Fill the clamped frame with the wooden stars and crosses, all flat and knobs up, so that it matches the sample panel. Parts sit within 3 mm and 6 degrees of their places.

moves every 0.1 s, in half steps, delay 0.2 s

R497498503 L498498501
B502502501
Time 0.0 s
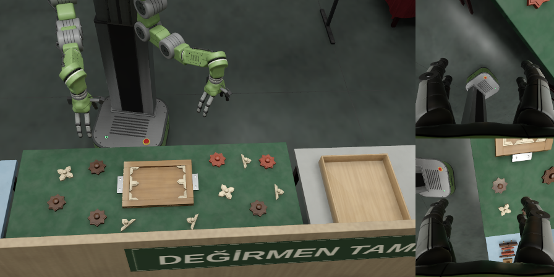C555 R397861516505600495499495400126t518426647i518574647m482574647r482426647e373823590 L526888565500600491429494430126t518574647i518426647m482426647r482574647e477855623

B506509503
L500498502 B511519507
B517528510
L509506498 B523536514
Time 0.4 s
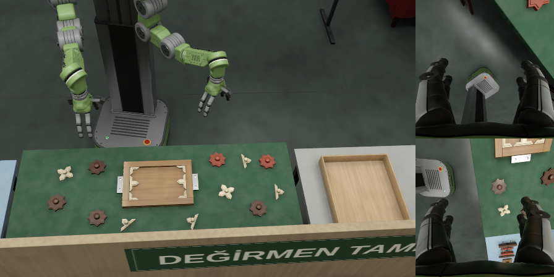C555 R399860515506600494499494400126t518426647i518574647m482574647r482426647e375823589 L528887564500600491430494429126t518574647i518426647m482426647r482574647e478855622

B527544516
B531551519
B533555520
B536558522
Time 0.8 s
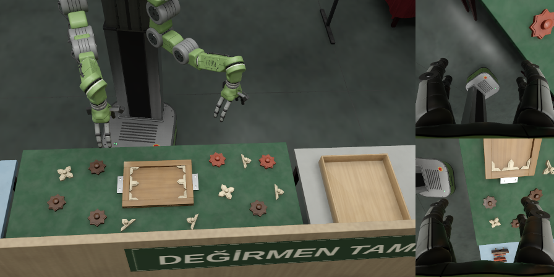C555 R421861503506600495503495400126t518426647i518574647m482574647r482426647e391823577 L548888558501600491433494426126t518574647i518426647m482426647r482574647e494855614

B536560522
B537561522
B536559522
B534556521
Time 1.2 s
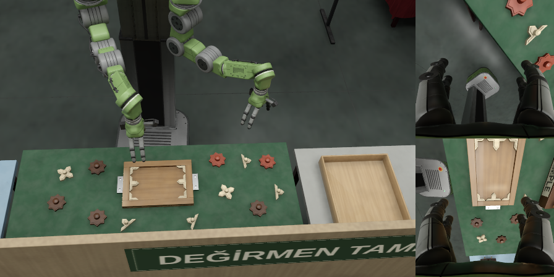C555 R455861487506600495510495401126t518426647i518574647m482574647r482426647e420823560 L578888550501600491437494422126t518574647i518426647m482426647r482574647e519855603

B531551519
B528545516
B523538514
B518530511
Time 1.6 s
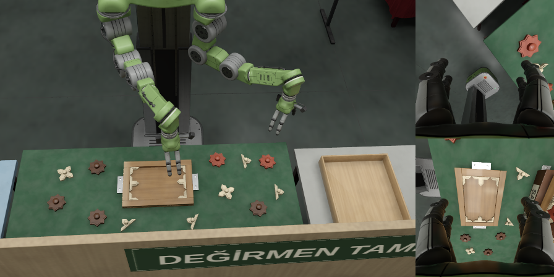C555 R487861474506600496515495401126t518426647i518574647m482574647r482426647e448823545 L607889544501600491442494419126t518574647i518426647m482426647r482574647e545855594

B513521508
B508511504
hold
hold
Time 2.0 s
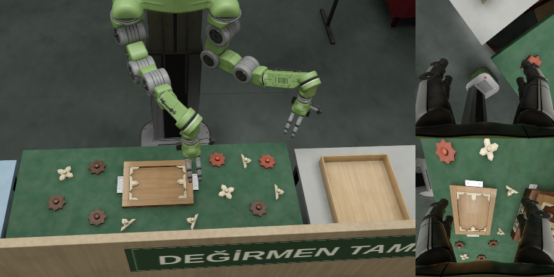C555 R504861469506600496518495402126t518426647i518574647m482574647r482426647e465823538 L621889542501600491444493417126t518574647i518426647m482426647r482574647e560855590

hold
hold
hold
hold
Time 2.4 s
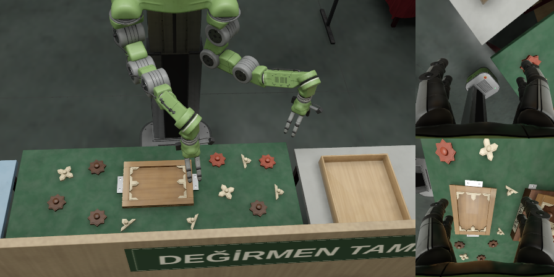C555 R503861469506600496518495402126t518426647i518574647m482574647r482426647e466823537 L620888542502600491444494417126t518574647i518426647m482426647r482574647e561855589

hold
hold
hold
hold
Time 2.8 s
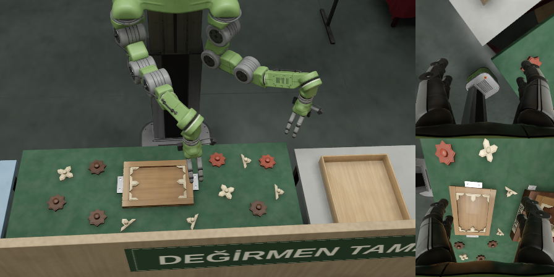C555 R504861469506600496518495402126t518426647i518574647m482574647r482426647e466823537 L621889542502600491445494417126t518574647i518426647m482426647r482574647e561855589

E498501
E481506
E452515
E419524
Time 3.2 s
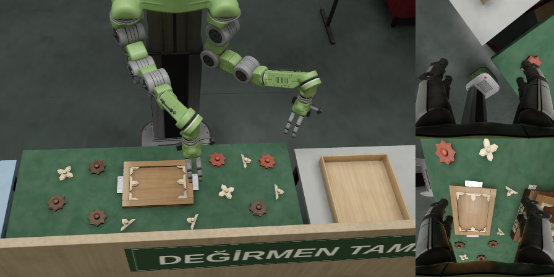C555 R503861469506600496518495402126t518426647i518574647m482574647r482426647e466823537 L621888542502600491444494417126t518574647i518426647m482426647r482574647e561855589

E398531
E397531
E417525
hold
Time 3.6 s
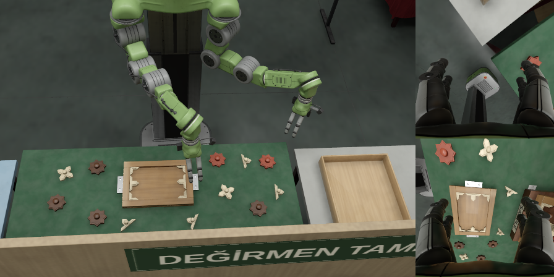C555 R504861469506600496518495402126t518426647i518574647m482574647r482426647e466823537 L621888542502600491444494417126t518574647i518426647m482426647r482574647e561855589

hold
hold
hold
hold
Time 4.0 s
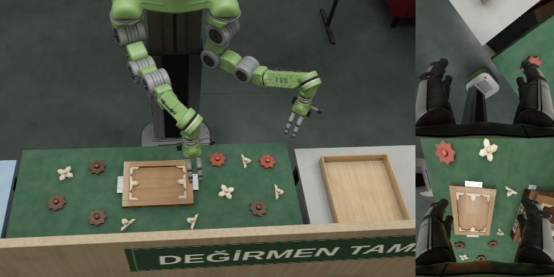C555 R504861469506600496518495402126t518426647i518574647m482574647r482426647e466823537 L621888542502600491444494417126t518574647i518426647m482426647r482574647e561855589

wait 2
R478508484494480503500t500504500i500496500m500496500r500504500e493514491 L497502492502504496500t500495500i500505500m500505500r500495500e502498498
R456518464488456505500t500510500i500490500m500490500r500510500 L498506480501506492500t500490500i500510500m500510500r500490500
R432528447483434508500t500512500i500489500m500489500r500511500 L494508466501508488500t500488500i500512500m500512500r500488500
R417530436479422512500t500510500i500489500m500489500r500511500 L492510459500510484500t500490500i500511500m500511500r500489500
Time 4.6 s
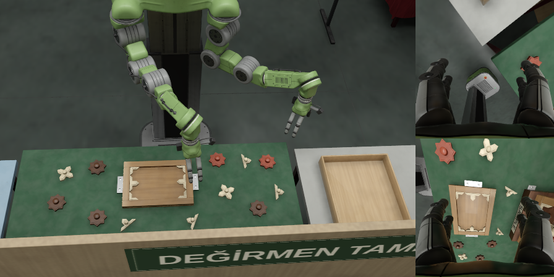C555 R502861468506600495523493403126t518427647i518573647m482573647r482427647e466824536 L621889542502600492444494418126t518573647i518427647m482427647r482573647e561855589

R409534435480418516500t500507500i500489500m500489500r500511500 L491510457500512482500t500493500i500511500m500511500r500489500
R407532439480416518500t500505500i500489500m500489500r500511500 L489510455500512484500t500495500i500511500m500511500r500489500
R408532445480416522500t500505500i500489500m500489500r500511500 L489508453498512484500t500495500i500511500m500511500r500489500
R406530450480418524500t500506500i500489500m500489500r500511500 L487506451496512484500t500494500i500511500m500511500r500489500
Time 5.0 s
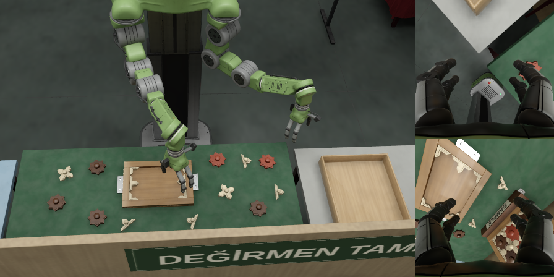C555 R487868454503599484569486429101t518441647i518558647m482558647r482442647e459829533 L621891533512599492438501422101t518559647i518442647m482442647r482558647e559858585

R405530454483420528500t500507500i500489500m500489500r500511500 L483506452494510485500t500493500i500511500m500511500r500489500
R401528456483422530500t500508500i500489500m500489500r500511500 L479506450492510485500t500492500i500511500m500511500r500489500
R399528462483424532500t500509500i500489500m500489500r500511500 L476504448492510485500t500491500i500512500m500512500r500488500
R398526469485424534500t500509500i500488500m500488500r500512500 L474502448493510487500t500491500i500512500m500512500r500488500
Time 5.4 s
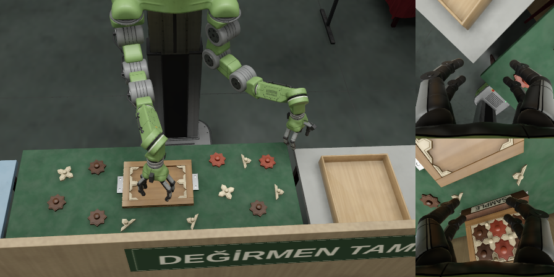C555 R468875442500596473598495482081t518448647i518545647m482545647r482455647e450834532 L619893523522597490432508427080t518551647i518456647m482456647r482544647e557862582

R399526474486426538500t500509500i500488500m500488500r500512500 L470502449491510487500t500491500i500512500m500512500r500488500
R399526478488426541500t500510500i500494500m500494500r500506500 L468502449491510487500t500490500i500512500m500512500r500488500
R398526485490428543500t500512499i500494499m500494499r500506499 L464502449491508489500t500488500i500506500m500506500r500494500
R398524489493430545500t500512499 L463500450489508491500t500488500i500505500m500505500r500495500
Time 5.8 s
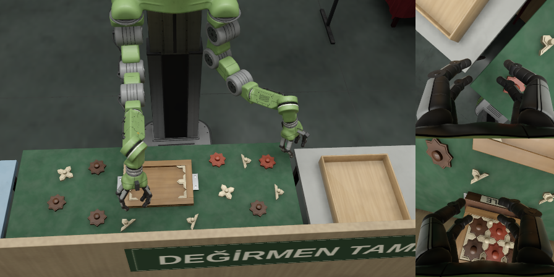C555 R447880433496592461591519536056t518460647i518531647m482531647r482469647e441839533 L614894511530594483428511431055t518540647i518470647m482470647r482530647e554866579

R397524495493432547500t500502499i500492498m500492498r500508498 L459502450487508491500t500494499i500502499m500502499r500498499
R398522501495434549500t500501500i500499500m500499500r500501500 L457500452487510491500t500497499i500508498m500508498r500492498
R398522507499436550500t500501500i500499500m500499500r500501500 L453500455487508493500t500497500i500501500m500501500r500499500
R401520513501438550500t500507499i500495499m500495499r500505499e481510510 L451500455487508493500t500498500i500502500m500502500r500498500e481522490
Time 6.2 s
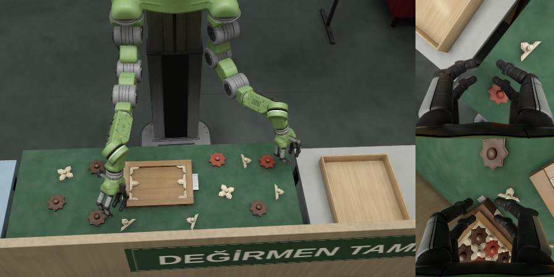C555 R426886430490587452553546572037t518472646i518525646m482525646r482475646e433845536 L607894500536590475425512435034t518527647i518477647m482477647r482523647e550869577

R401522518503438552500t500501501i500502501m500501501r500499501 L447500455487508495500t500493499i500507498m500507498r500493498
R402522524504440554500t500501500i500499500m500499500r500501500 L445502458487508495500t500497500i500498500m500498500r500502500
R404522528506442554500t500500501i500504501m500504501r500496501 L442500462488508497500
R407522534510444555500t500501500 L440502466488506499500
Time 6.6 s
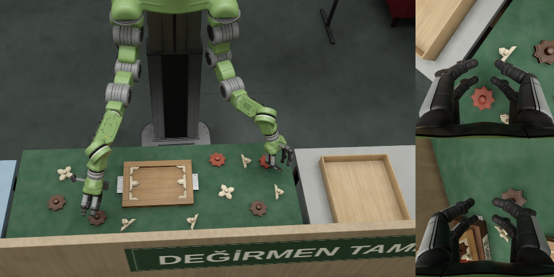C555 R405891431483582446497555584031t518475646i518521646m482521646r482479646e426849541 L597895489539586466422511438026t518523646i518482646m482482646r482518646e546873576

R408522540514446557500 L438500468486506499500
R412520543516448555500 L437502471488506501500
R420520547517450550500 L437504474488506503500
R429520548517456546500 L441502478490506503500
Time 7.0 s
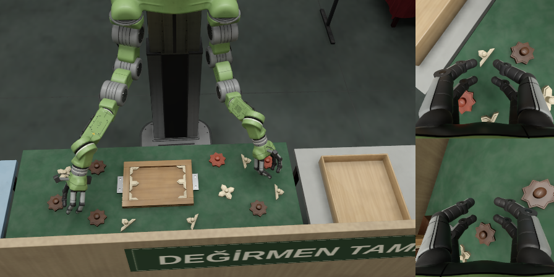C555 R385895437474577441445538574034t518475647i518525647m482525647r482475647e420854548 L585895481539582457419507441027t518522646i518478646m482478646r482521646e542875576

R444516542516466539500 L452504487492504503500
R461512532513476529500 L465500492494502503500
R480506518508486515500 L482500498
R493502509 L496500500
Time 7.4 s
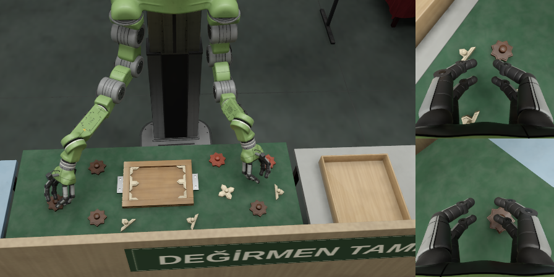C555 R369899445468574441416507554034t518475647i518525647m482525647r482475647e416857555 L573896475536579450417502444027t518522646i518478646m482478646r482522646e538877576

hold
hold
hold
hold
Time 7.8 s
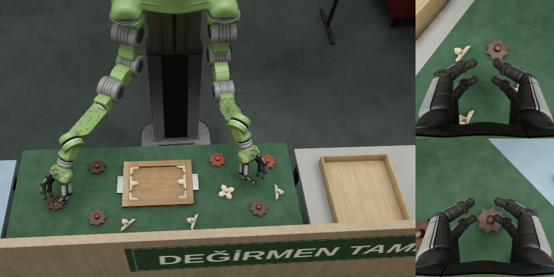C555 R367901447467574441413500549034t518475647i518525647m482525647r482475647e416858556 L571896475535579449417501444027t518522646i518478646m482478646r482522646e537878576

R502496504
L502498504
R502496504
hold
hold
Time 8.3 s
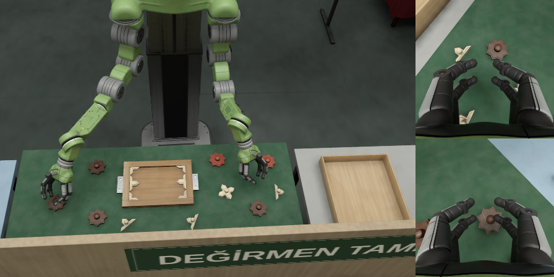C555 R367900447467574441413500549034t518475647i518525647m482525647r482475647e416858556 L571896475535579449417501444027t518522646i518478646m482478646r482522646e537878576

hold
R495508507
R489518509
R485522512
R485518512
R491512509
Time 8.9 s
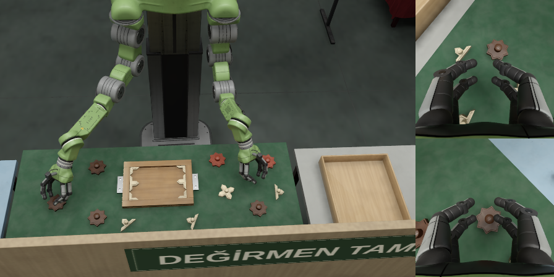C555 R366902448467574442413500549034t518475647i518525647m482525647r482475647e415858557 L571896475535579449417501444027t518522646i518478646m482478646r482522646e537878576

hold
hold
R500498504
R500500504t500503500i500497500m500497500r500503500
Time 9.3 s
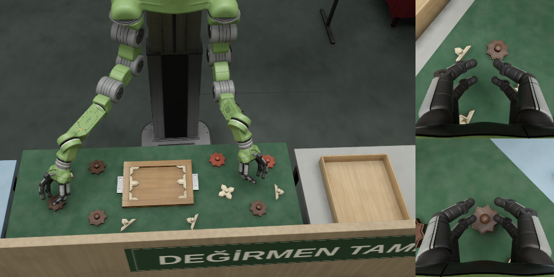C555 R363905449467574441413500549034t518475647i518525647m482525647r482475647e415860557 L571896475535579449417501444027t518522646i518478646m482478646r482522646e537878576

R500510502t500505500i500495500m500495500r500505500
R502522502t500505500i500495500m500495500r500505500
R502522502t500505500i500495500m500495500r500505500
R502516502t500505500i500495500m500495500r500505500
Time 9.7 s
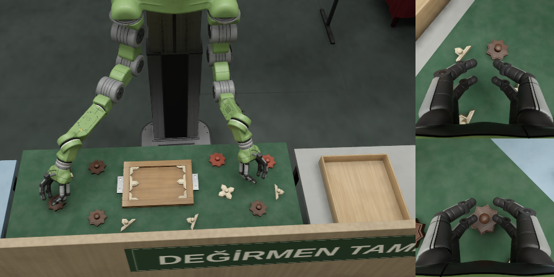C555 R363907450467574442413500549028t518479647i518522647m482522647r482478647e415860557 L571896475535579449417501444027t518522646i518478646m482478646r482522646e537878576

Rt500505500i500495500m500495500r500505500
Rt500505500i500495500m500499500r500501500
Rt500505500i500495500
R500500502t500505500i500495500m500500499r500500499
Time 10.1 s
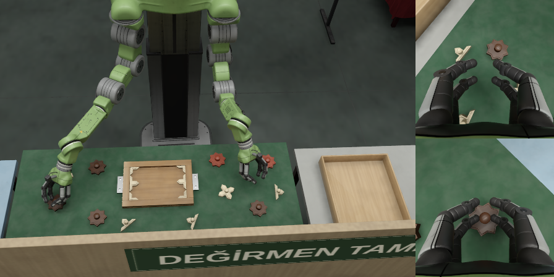C555 R364910449467574441413500549016t518485647i518516647m482518647r482482647e415861557 L571896475535579449417501444027t518522646i518478646m482478646r482522646e537878576

Rt500505500i500495500
Rt500505500i500495500
Rt500505500i500495500
Rt500504500i500495500
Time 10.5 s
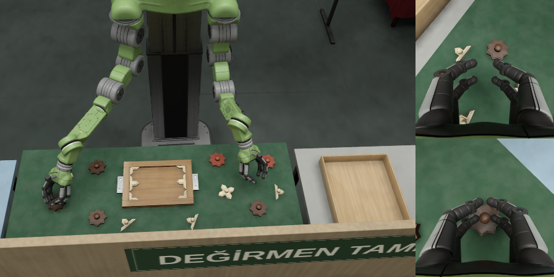C555 R363910449467574441413500549004t518491647i518511647m482519646r482481646e415861557 L571896475535579449417501444027t518522646i518478646m482478646r482522646e537878576

Rt500501499i500497498m500497499r500503499
Rt500504497i500492496m500492497r500508497
Rt500502498i500496497m500495498r500505498
R500496502m500496499r500504499
R502488502
R504478504
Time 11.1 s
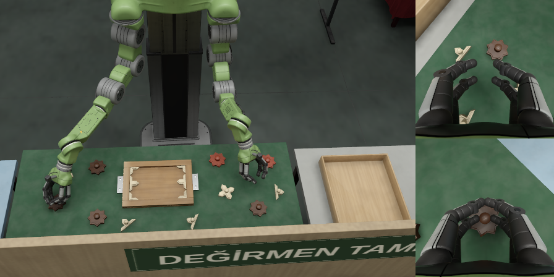C555 R363910449467574441413500549000t518494646i518507646m482518646r482482646e415861557 L571896475535579449417501444027t518522646i518478646m482478646r482522646e537878576

R515460504
R531448507
R559446510
R586458515500498500500
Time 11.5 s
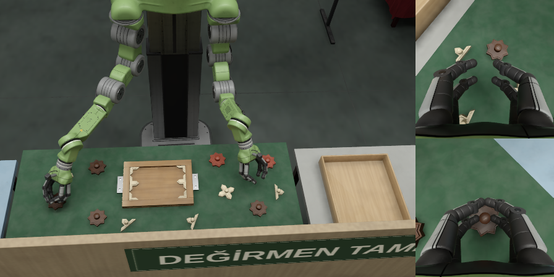C555 R365906450467574442413500549000t518494646i518507646m482518646r482482646e415860558 L571896475535579449417501444027t518522646i518478646m482478646r482522646e537878576

R600468516
R604478517
R606486517500498500500
R606492515
